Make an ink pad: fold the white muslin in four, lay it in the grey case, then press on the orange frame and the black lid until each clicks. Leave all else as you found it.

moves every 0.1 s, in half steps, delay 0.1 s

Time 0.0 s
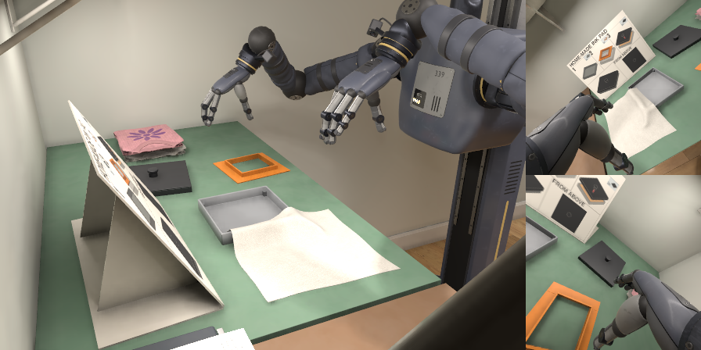C524 R478588546500600500406500465096t515488623i521606624m504606625r487607622l472604602e528582618 L543567450500600500594500535096t515512623i521394624m504394625r487393622l472396602e609542394

hold
R500496500 L500496500
R500484500e500484500 L500484500e500484500
R500470500e500468500 L500470500e500468500
R500456500e500458500 L502458501e500458500
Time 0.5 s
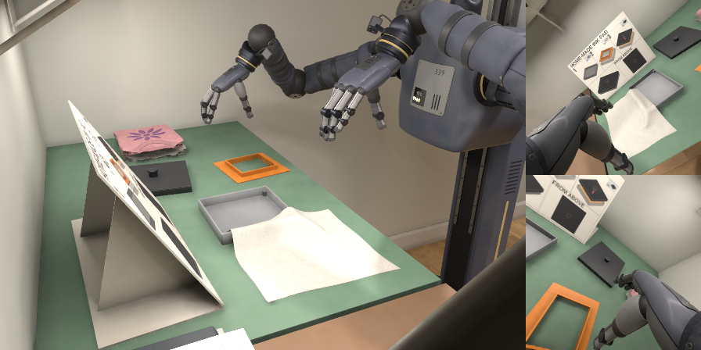C524 R478586546500600500406500465096t515488623i521606624m504606625r487607622l472604602e527581617 L542564450500600500594500535096t515512623i521394624m504394625r487393622l472396602e609541394

R502448501e497454497 L502448501e499454502
R500452500e499456497 L500452500e497456501
R500456500e500458500 L500456500e500458500
R500456500e500458500 L500456500e500458500
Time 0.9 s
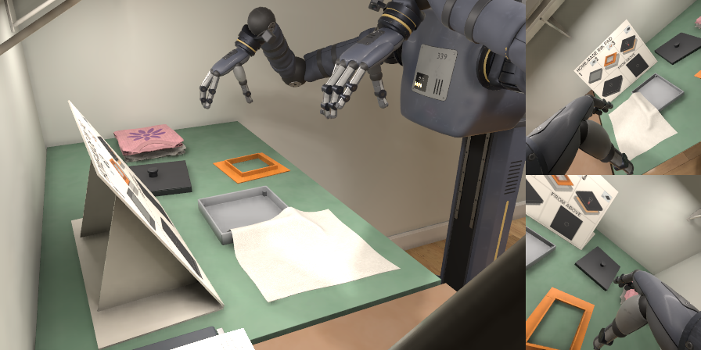C524 R478575546500600500406500465096t515488623i521606624m504606625r487607622l472604602e527572617 L543554450500600500594500535096t515512623i521394624m504394625r487393622l472396602e608532394

R502458501e500458500 L500458500e500458500
R502460501e500458500 L500458500e500458500
R500460500e500460500 L500460500e500460500
R500460500e500460500 L500460500e500460500
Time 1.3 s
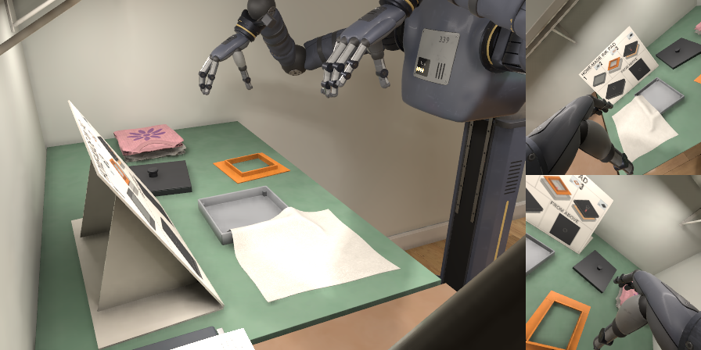C524 R478566546500600500406500465096t515488623i521606624m504606625r487607622l472604602e527562617 L543544450500600500594500535096t515512623i521394624m504394625r487393622l472396602e608522394

R500460500e500460500 L500462500e500460500
R500468500e503462503 L502468501e503464499
R500480500e505472504 L502480501e503474499
hold
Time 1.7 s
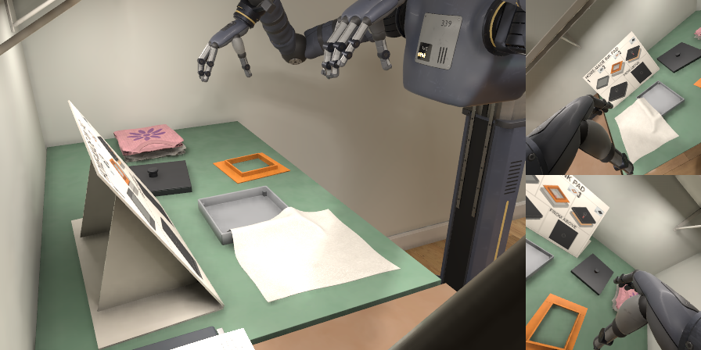C524 R478558546500600500406500465096t515488623i521606624m504606625r487607622l472604602e527554617 L543537450500600500594500535096t515512623i521394624m504394625r487393622l472396602e609514394

hold
hold
hold
L500498500
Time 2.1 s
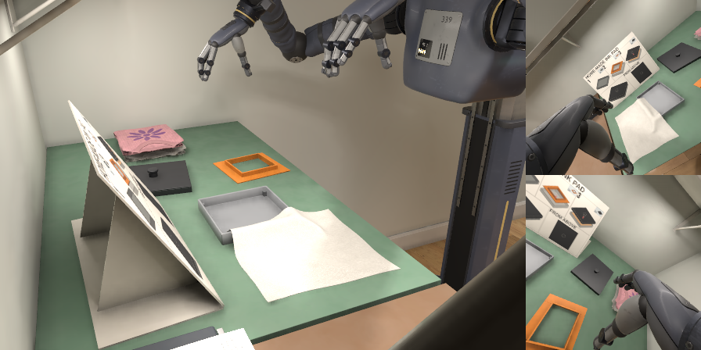C524 R478558546500600500406500465096t515488623i521606624m504606625r487607622l472604602e528552618 L543537450500600500594500535096t515512623i521394624m504394625r487393622l472396602e609512394

B500500504
R500500500 B500500518
R501500498 L501500498 B500500536
B500500550
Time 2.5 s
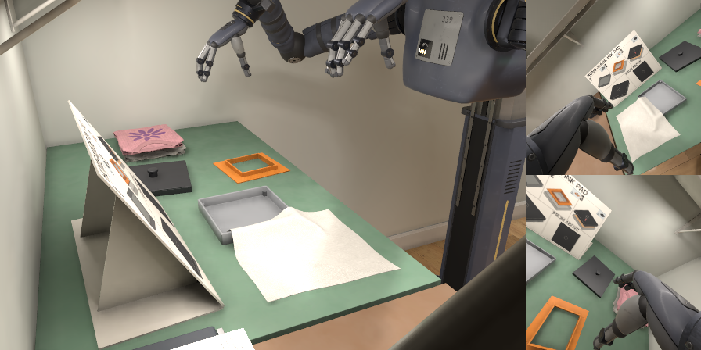C524 R478558541500600500408500462096t515488623i521606624m504606625r487607622l472604602e526552616 L545537448500600500593500538096t515512623i521394624m504394625r487393622l472396602e611512393

R502498492 L504500495 B500500552
R501498496 B500500543
B500500525
R498500506
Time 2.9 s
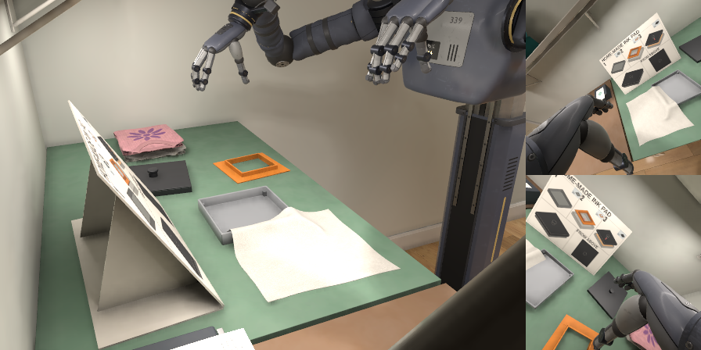C524 R478558518500600500414500449096t515488623i521606624m504606625r487607622l472604602e515552599 L558537435500600500586500551096t515512623i521394624m504394625r487393622l472396602e632513392

R498500508 L496498505
hold
L500500500
hold
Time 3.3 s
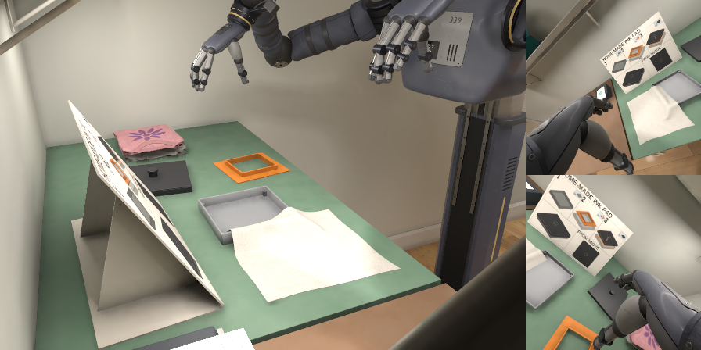C524 R478558519500600500414500449096t515488623i521606624m504606625r487607622l472604602e514552598 L558537436500600500586500551096t515512623i521394624m504394625r487393622l472396602e633512392

hold
hold
R502510492t500504501i500496501m500496500r500496500l500497502 L494510498t500496501i500504501m500504500r500504500l500503502
R507522479500502500500t500512501i500488501m500488500r500488500l500491505 L488522492500502500500t500489501i500512501m500512500r500512500l500509505
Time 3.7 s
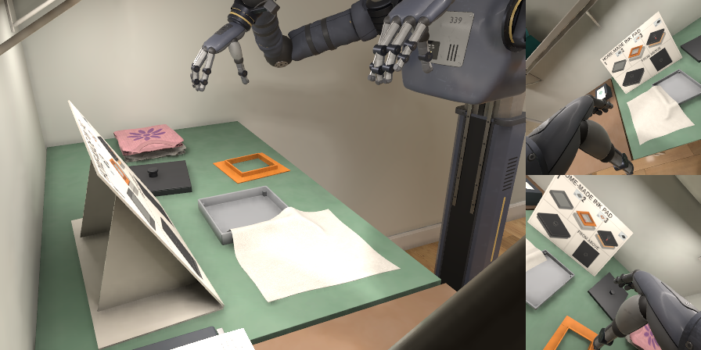C524 R478558519500600500414500449096t515488623i521605624m504606625r487606622l472604602e514552598 L558537436500600500586500551096t515512623i521395624m504394625r487393622l472396602e633512392

R512540460t500511501i500486501m500488500r500488500 L478542483500504500500t500489501i500513501m500512500r500512500
R517558445500504500500t500512500i500489500m500488500r500489500l501491504 L470560476500506500500t500488500i500511500m500512500r500512500l501509504
R520572435500504500500t500512500i500489500m500488500r500488500l501490503 L462574474500508500500t500488500i500511500m500512500r500512500l501510503
R521576431500504500500t500512500i500489500m500488500r500488500l500490502 L456582472500508500500t500488500i500511500m500512500r500512500l500511502
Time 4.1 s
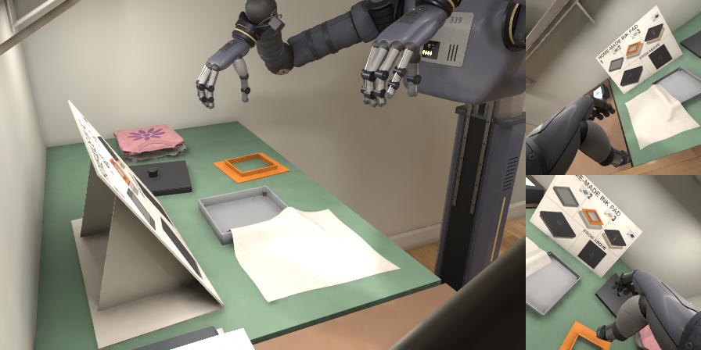C524 R481568509500600500413500451072t515503624i521589626m504591625r488591622l472593608e514557593 L553547432500600500588500548072t515497624i521410626m504409625r488409622l472407608e633517392

R524578430500504500500t500512500i500489500m500488500r500488500l500488501 L455584469499508502500t500488500i500511500m500512500r500512500l500512501
R524578430500506500500t500511500i500488500m500488500r500488500l500488500 L455584469499508502500t500490500i500504500m500502500r500505500l500505500
R524578428t500510500i500488500m500488500r500488500l500489500 L457586470499508502500t500499500i500502500m500502500r500502500e497534501
R522576427499504502500t500509500i500494500m500493500r500493500l500491500 L456584472499510502500t500497499i500504499m500503499r500502500l500501500e493526502
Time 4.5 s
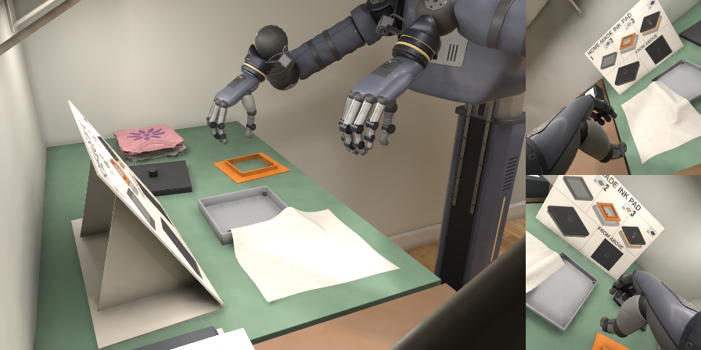C524 R486585494500600500411501454041t515518625i521574626m504575625r488575622l473577609e516566582 L543566425501600500591500542048t515483624i521421626m504420625r488421622l473419609e633526392

R523572434499504502500t500504500i500495500m500495500r500495500l500496500 L454584471500510500500t501482497i500512498m500508499r500502500
R520564441500504500500t500503500m500496500r500497500l500497500 L455584469502508501500t500496500i500503500m500501500
R513546458498504499500t500503499i500497499m500499499 L455584469501508503500t500505501i500496501m500499501
R508530473t501513497i500493498m500496499 L456582472499508502500t499510501i500494501
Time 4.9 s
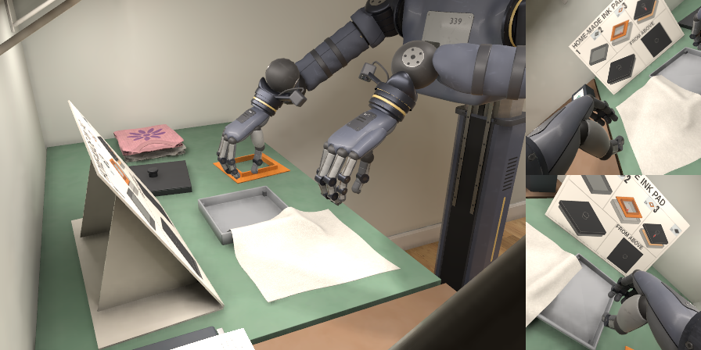C524 R491600480500600500410501456028t515524625i521567626m504567625r488568622l472570609e520573570 L533584419501600501593499536035t516476624i521428625m504424625r488423622l473420609e630533392

Rt500503500i500498500m500499500 L460576475499508502500
R501502498t500507499i500496500m500497500 L463566476499506502500
Rt499495502i500504501m500501501 L474548483499504502500
Rt500496501 L484528491
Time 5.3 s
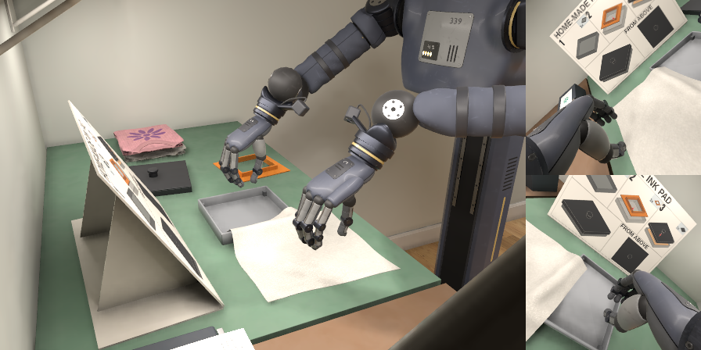C524 R491603478500600500410500457017t515532623i521563625m504565625r488568622l472570609e522575567 L525600413500600500595500531045t515483624i521423626m504423626r488423622l473420609e625540395

Rt500495501 L493512496
Ri500501500m500501500
hold
hold
hold
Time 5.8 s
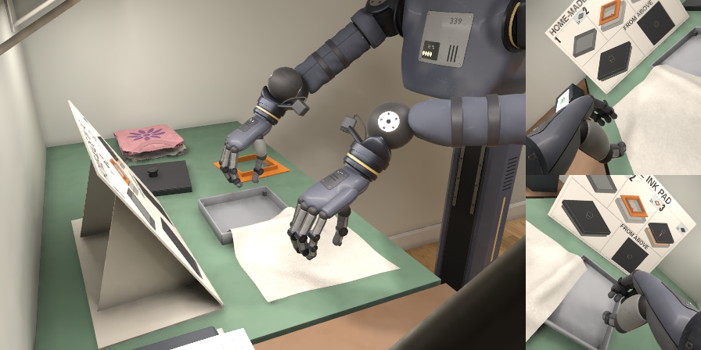C524 R491603478500600500410500457025t515527625i521567625m504567626r488568622l472570609e522575567 L524603412500600500595500530045t515483624i521423626m504423626r488423622l473420609e624542395

hold
R500510500 L500512500
R500520500e503500505 L502526501e497504503
R502534501 L501546503
R499544502 L501556503
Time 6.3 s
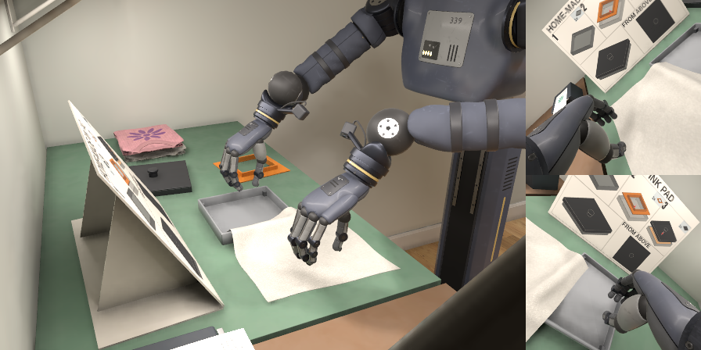C524 R491605478500600500410500457025t515527625i521567625m504567626r488568622l472570609e522575568 L524606412500600500595500530045t515483624i521423626m504423626r488423622l473420609e624543396

R499546502 L503554503
R500534500 L502540501
R502524501 L502528501
R500518500 L500522500
